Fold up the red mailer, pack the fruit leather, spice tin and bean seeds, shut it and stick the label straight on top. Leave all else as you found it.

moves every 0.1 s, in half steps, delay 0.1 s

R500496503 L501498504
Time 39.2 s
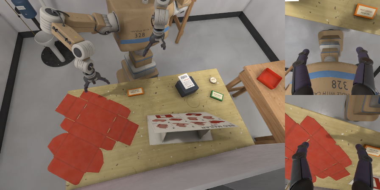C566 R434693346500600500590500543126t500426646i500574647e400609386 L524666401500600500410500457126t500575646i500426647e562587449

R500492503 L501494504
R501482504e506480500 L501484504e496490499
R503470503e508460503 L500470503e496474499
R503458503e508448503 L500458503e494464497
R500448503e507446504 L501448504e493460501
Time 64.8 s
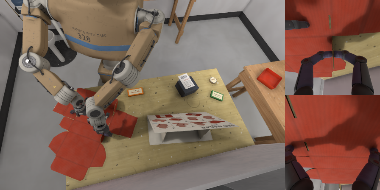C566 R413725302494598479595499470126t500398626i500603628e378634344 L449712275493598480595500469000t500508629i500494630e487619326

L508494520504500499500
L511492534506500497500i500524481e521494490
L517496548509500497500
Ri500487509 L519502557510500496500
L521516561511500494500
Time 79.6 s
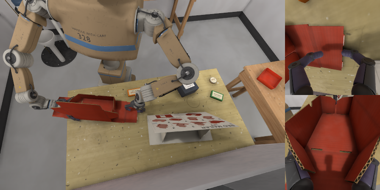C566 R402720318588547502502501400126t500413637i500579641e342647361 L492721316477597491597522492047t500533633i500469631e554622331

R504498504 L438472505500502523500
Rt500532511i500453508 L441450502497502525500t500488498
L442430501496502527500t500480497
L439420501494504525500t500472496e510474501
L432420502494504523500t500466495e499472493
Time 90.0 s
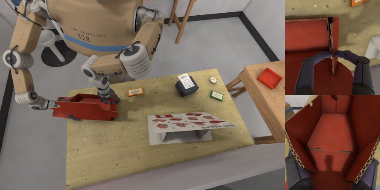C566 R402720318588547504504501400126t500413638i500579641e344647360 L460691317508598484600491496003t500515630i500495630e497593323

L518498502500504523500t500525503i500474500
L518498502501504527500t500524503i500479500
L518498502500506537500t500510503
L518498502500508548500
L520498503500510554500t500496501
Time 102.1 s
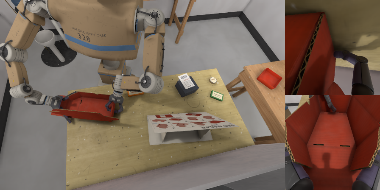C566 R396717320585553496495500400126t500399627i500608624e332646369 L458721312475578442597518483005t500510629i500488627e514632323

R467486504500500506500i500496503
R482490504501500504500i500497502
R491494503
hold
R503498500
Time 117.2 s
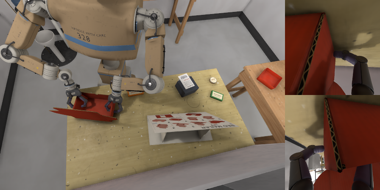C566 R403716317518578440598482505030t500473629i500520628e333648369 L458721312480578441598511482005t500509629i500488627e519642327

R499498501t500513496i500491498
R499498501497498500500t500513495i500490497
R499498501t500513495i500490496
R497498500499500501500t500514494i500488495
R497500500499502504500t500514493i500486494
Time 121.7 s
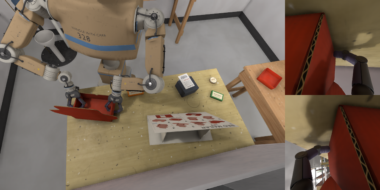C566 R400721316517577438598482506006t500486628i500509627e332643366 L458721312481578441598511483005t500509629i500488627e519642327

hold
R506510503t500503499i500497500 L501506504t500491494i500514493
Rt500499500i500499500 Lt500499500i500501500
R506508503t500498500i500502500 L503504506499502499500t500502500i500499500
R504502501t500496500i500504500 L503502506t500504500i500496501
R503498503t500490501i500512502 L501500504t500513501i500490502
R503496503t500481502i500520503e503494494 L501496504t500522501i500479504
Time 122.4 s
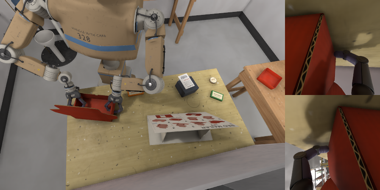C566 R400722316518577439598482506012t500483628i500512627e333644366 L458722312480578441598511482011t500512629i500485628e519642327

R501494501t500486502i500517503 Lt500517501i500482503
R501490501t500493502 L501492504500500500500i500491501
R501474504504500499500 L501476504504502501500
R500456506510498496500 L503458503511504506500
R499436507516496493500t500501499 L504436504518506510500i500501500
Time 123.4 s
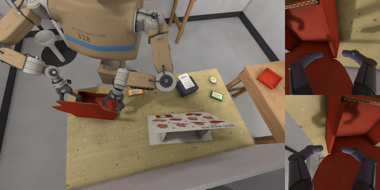C566 R400700318527585454596473506045t500469630i500530630e328629362 L459700313467585459594526479046t500532630i500469631e530631324

R500486503 L500484503504502501500
R501494501503500500500
hold
L501498501
hold
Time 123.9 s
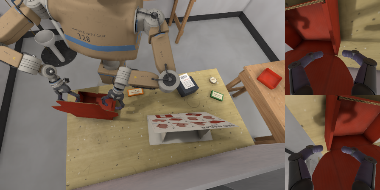C566 R399698318528586458596472505045t500469630i500530630e328625361 L459698313466586462594528479046t500532630i500469631e533628324

Lt500504505i500495505
Lt500517514i500482514
Lt500532516i500467516
Lt500533510i500464510
Lt500523503
Lt500513499
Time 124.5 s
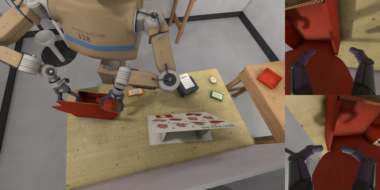C566 R399698318527586458596472505045t500469630i500530630e328625361 L459698313466586462594528479107t500562647i500437647e533628324

Li500497500
hold
R499496504 L501498504500502500500t500495500i500506500
R490494504501502501500 L510496513501508496500t500487500i500512500
R476492504504502504500 L521494524503518492500i500511500
R455490505508504509500 L538490541504536484500t500490499i500510499e528474503
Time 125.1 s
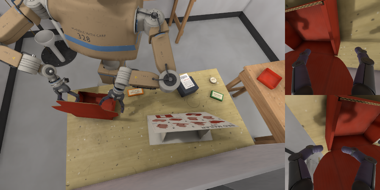C566 R398698319527587458596472504045t500469630i500530630e328625361 L460698314466587464593527477119t500568647i500433647e533627324

R433486509513506513500 L555488558506550477500t500494500i500511500e531452500
R411482512515508516500e473456518 L565494568506558472500t500495500i500511500e528452500
R395480511518510519500 L566502573507562470500t500495500i500505500e518458502
R388478512521512519500 L566510573509564469500t500494500i500504500e513466499
R388480512521512519500e480454520 L567518574509564469500t500499500i500501500e494470497
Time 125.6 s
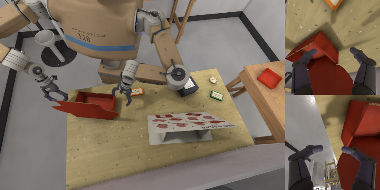C566 R378695321514593467599483496045t500469630i500530630e322616366 L474697329472594481578511438091t500556646i500448647e540618324

R401482511518510519500e487452513 L567526577509564469500t500495501i500516500e479478493
R418484508515508516500e494456506 L566534575509562469500t500499500i500502500e462484487
R445488507511506511500e501468501 L560536567507556470500t500497500e455504486
R465490504507504507500e503480497 L552532556506548475500e455518488
R486494503e503492497 L529518533503528486500
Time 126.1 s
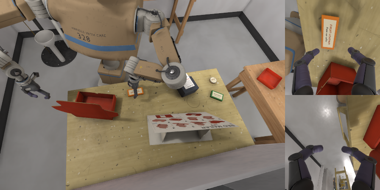C566 R354691324499598481599498486045t500469630i500530630e318605370 L491705348494600498534500406080t500551647i500454647e534614322

R497496503501500501500
L501500504
hold
L501500501t500496500i500505500
L501512501
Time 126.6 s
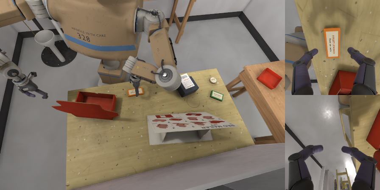C566 R352691324498598483599499485045t500469630i500530630e318604370 L495708352500600499522499402082t500550646i500451647e530616321

L503528503
L503540503t500498500i500504500
L501542501500500500500t500498500
L501534501i500502500
L501522501t500497500
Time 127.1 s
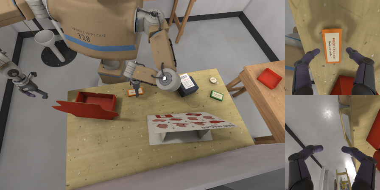C566 R352691324498598483599500486045t500469630i500530630e318604370 L495716352500600500522500402072t500546646i500457647e532623322

Lt500499500i500505500
L500500503t500493499i500513498
L500498503t500499500i500499500
hold
Lt500502500
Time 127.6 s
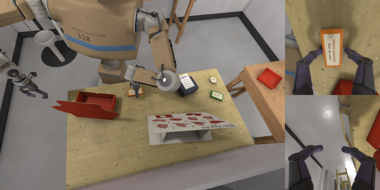C566 R352691324498598483599500486045t500469630i500530630e318604370 L495719352500600500522500402059t500540646i500465646e533626323

Li500497500
Lt500488500i500512500
Li500512500
Lt500488500i500512500
Lt500498499i500503499
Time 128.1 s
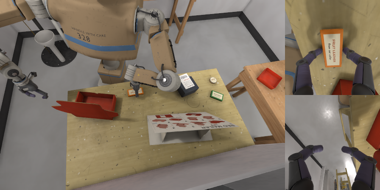C566 R352691324498598483599500486045t500469630i500530630e318604370 L495719352500600500522500402051t500534646i500466647e533626323

Lt500496499i500508498
Lt500492498i500514497
Lt500491498i500514497
Lt500488498i500516497
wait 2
Li500516496
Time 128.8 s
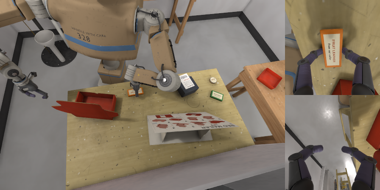C566 R352691324498598483599500486045t500469630i500530630e318604370 L495719352500600500522500402047t500532646i500468647e533626323

L500486500
L501466496500502500500
L503446483500510500500
L503430466500524500500
L503424452500534500500
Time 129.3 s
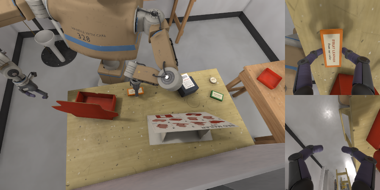C566 R352691324498598483599500486045t500469630i500530630e318604370 L495711350500600500517500401047t500532646i500468647e534620322

L506422443500540500500
L506428446500538500500e535428513
L505438453500532500500e524436513
L503454466500524500500e511448511
L502468479500516500500e503460509
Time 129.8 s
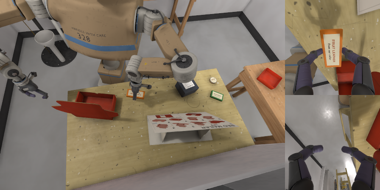C566 R352690324498598483599500485045t500469630i500530630e318604370 L496693336499600500485500401047t500532646i500468647e542601324

L501482490500510500500e497478506
hold
hold
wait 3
L504498501
hold
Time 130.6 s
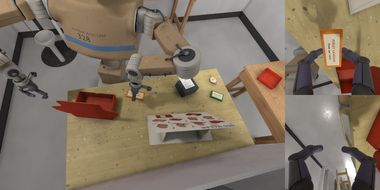C566 R352691324498598483599500486045t500469630i500530630e318604370 L496690333500600500479500402047t500532646i500468647e542596325

hold
hold
B499498495
B495492481
B490485464
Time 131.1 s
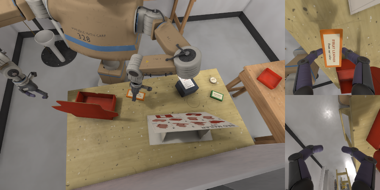C566 R352690324498598483599500485045t500469630i500530630e317604371 L496690333499600500478500402047t500532646i500468647e542596325

B486481452
L494496506 B486480451
B489483459
B494491478
hold
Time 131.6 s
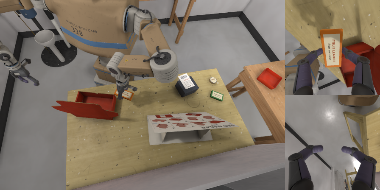C566 R332691348496598483595499470045t500469630i500530630e305604399 L476690335500600500464500407047t500532646i500468647e521596319

hold
hold
hold
R499498504 L491496503500494500500
L487498498500484500500
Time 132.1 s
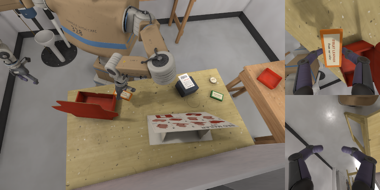C566 R331690349495598483595500469045t500469630i500530630e305604401 L475691334499600500463500407047t500532646i500468647e520596319

L476500496500470500500
L462500493500458500500
L451502490500446500500
L444502488500438500500
L439500487499434501500
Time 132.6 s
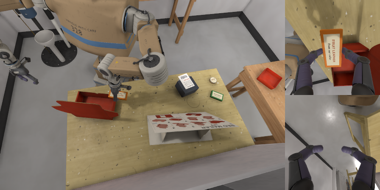C566 R331691349495598483595500469045t500469630i500530630e305604400 L467691332500600500493500400047t500532646i500468647e512597318

L441500488499434501500
L439502487499434501500
L439502487500434500500e445506501
L439500487500432500500e445502504
L439500487499434501500e442494509
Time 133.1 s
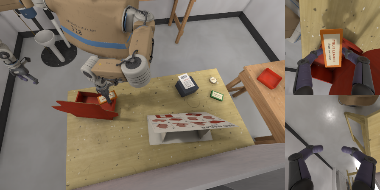C566 R331691349495598483595500469045t500469630i500530630e305604400 L450692329500600500552500415047t500532646i500468647e496599317

L439502487499432501500e439498512
R503496503 L441502485499434501500
L442504487499434501500
L446506488499438501500
L455518491499448501500
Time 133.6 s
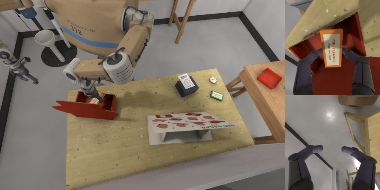C566 R331691349495598483595500469045t500469630i500530630e305604401 L434694325501600500592499460047t500532646i500468647e481601320

L465534493499458501500
L479554496499474501500
L490568499500486503500
L499570499
L501566501
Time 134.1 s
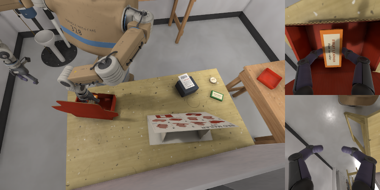C566 R331691349495598483595499469045t500469630i500530630e305604400 L425706323500600500600500493047t500532646i500468647e472611323

L503550503
L503534503
L503516500
L503508503500500500500
hold
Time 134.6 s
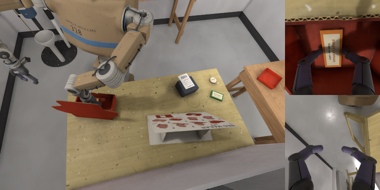C566 R331691349495598483595499469045t500469630i500530630e305604401 L425718323500600500600500493047t500532646i500468647e471620325

hold
Lt500492498i500512498
L504498501t500497499i500504499
Lt500501500i500499500
L503496503t500503500i500497500
Lt500505500i500496500
Lt500518500i500484500
Li500484500
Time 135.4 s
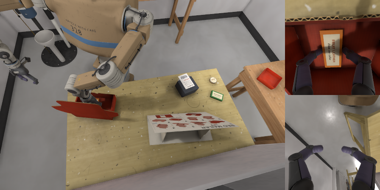C566 R331691349495598483595499469045t500469630i500530630e305604400 L425718323500600500600500493056t500536646i500464647e471620325

L503490500t500511500i500488500
L503462500
L504428501i500499500
L507406504
L516398504501498501500e523424486
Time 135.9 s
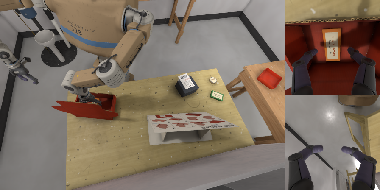C566 R331691349495598483595499469045t500469630i500530630e305604400 L425708323500600500600500493084t500550646i500450647e472615324

L544418510508492506500e558434479
L578442516513488510500e601458471
L607466521517484514500
L626486522518480516500
L631498522517476514500
